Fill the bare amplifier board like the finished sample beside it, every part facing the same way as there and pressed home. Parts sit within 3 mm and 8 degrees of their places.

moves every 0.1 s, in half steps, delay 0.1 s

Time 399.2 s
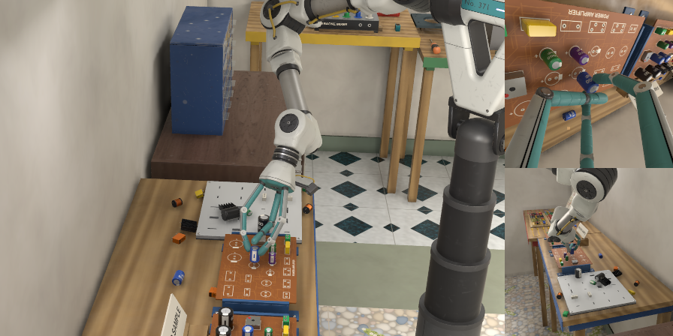C527 R509743625470573439468432434023t500524684i515504703m486503702e526645747

R497500498507482499500
R497502501505482498500
R498500499504486500500
R502502501
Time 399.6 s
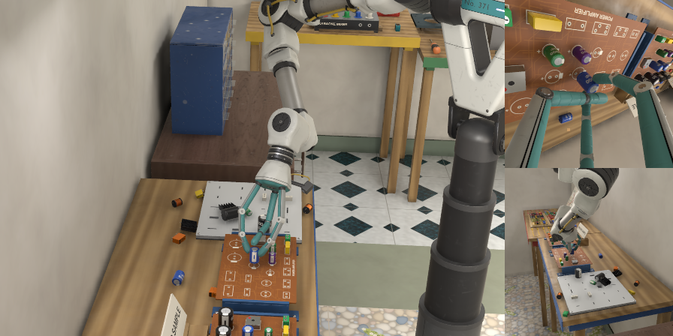C527 R508743624476575439474434429023t500524684i515504703m486503702e525642746

R503502499
R503504499
R504504500
R503506502
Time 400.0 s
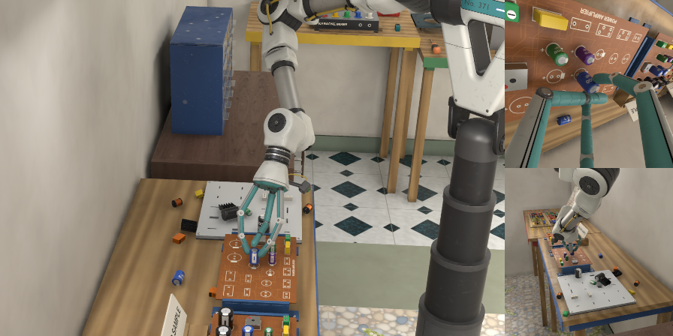C527 R508744624478576439476435428023t500524684i515504703m486503702e524642746

hold
hold
hold
R504506500
R505510503
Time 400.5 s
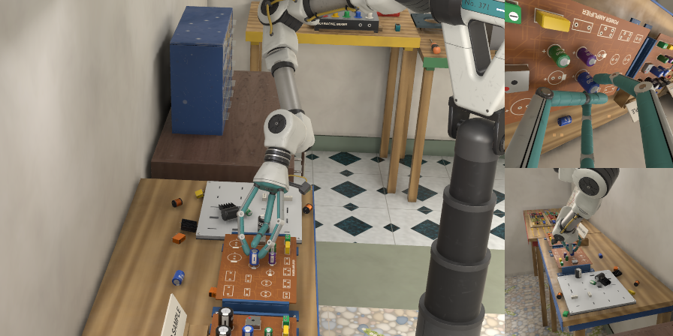C527 R508745625478576439476435428023t500524684i515505703m487504702e525642746

R505514503
R503514502
R503512499
hold
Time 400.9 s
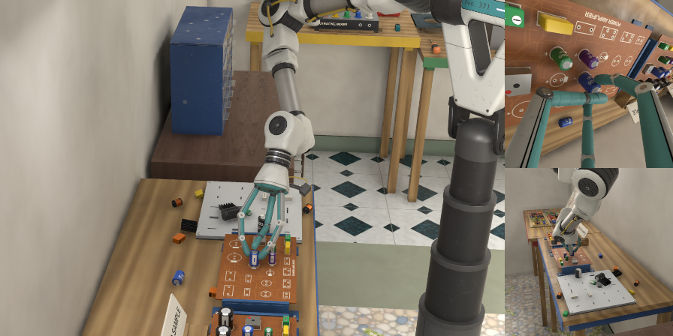C527 R508746625478576438477435428024t500524684i514507703m486505702e525643746

hold
hold
R504498498
R502490497
R503490495
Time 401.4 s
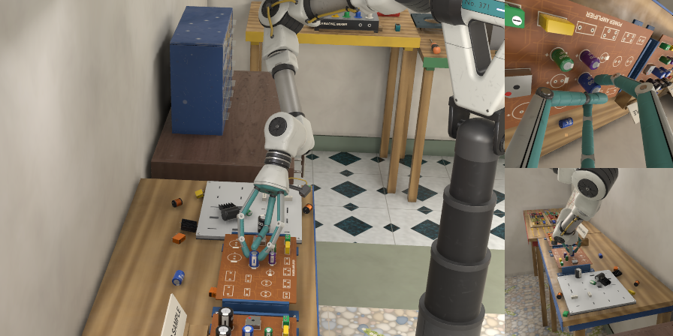C527 R508746625478576438477435428024t500524684i514507703m486505702e525643746

hold
hold
hold
Rt500512491i507504500m491505500
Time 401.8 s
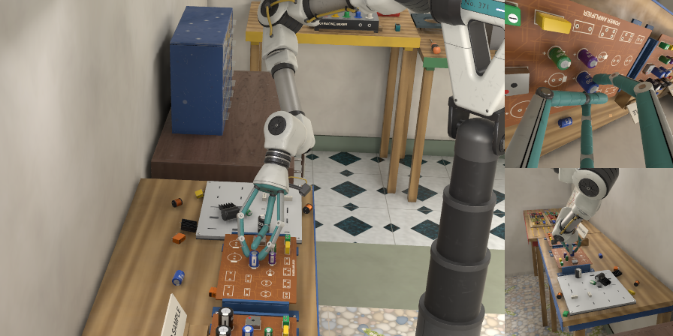C527 R508746624478576439476435428023t500524684i514505703m486503702e525643745

R503496499t500520483i513507500m487508500
Rt500519484i514509500m488508499
Rt500510489i508505499m492506499
Ri498501498m501502498
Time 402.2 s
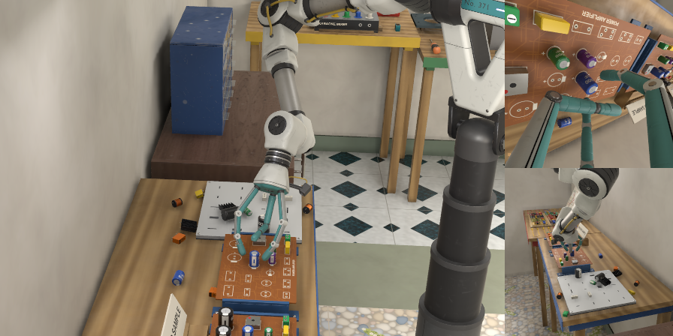C527 R508745624478576439476435428055t500544667i527512703m474511702e525643745

Rt500501498i495499498m505501499
Ri495499498m505500499
Ri497500499
Rm502500499
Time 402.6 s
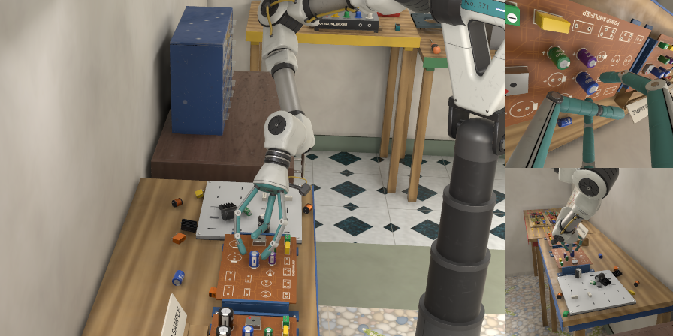C527 R508745624478576439476435428051t500546664i521512700m478512700e525643745

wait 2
R502488508501504489500
R502478522505510480500
R502474545508520465500
R503476568513526457500
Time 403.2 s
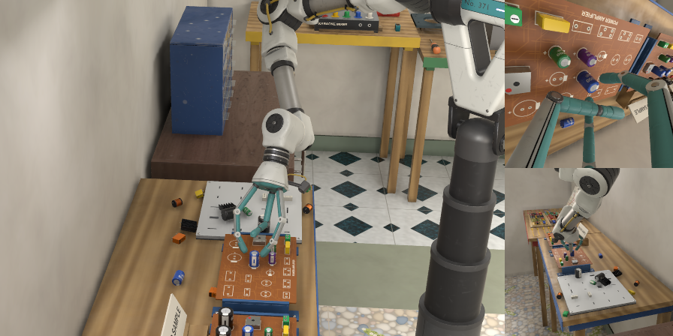C527 R508744626481577440472437428050t500546664i521512700m479512699e524641746

R505480593517532450500
R507484610520536445500
R510488621523538444500
R511492626523538447500
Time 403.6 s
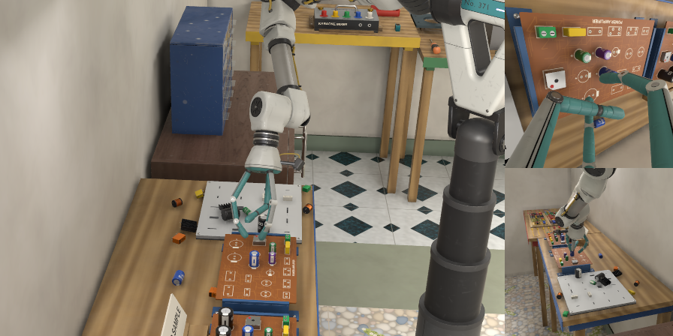C527 R509742640494586449444455431050t500546664i521512700m479512699e524628752

R513496627526536450500
R515498628528536451500
R514500625529536452500
R512502624531536453500
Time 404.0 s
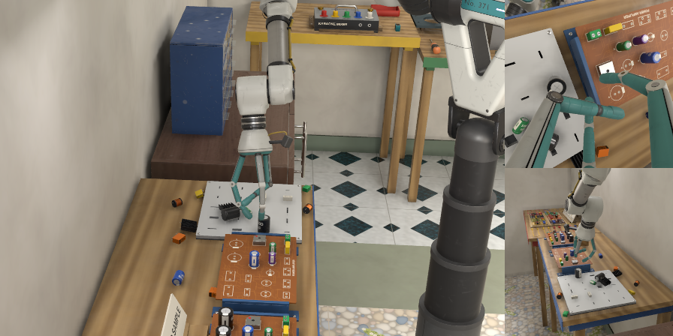C527 R511742663510592461420484442050t500546664i521512700m479512699e528617758

R512506624533538454500
R512510624535538455500
R512514622538540457500
R509518618542538459500
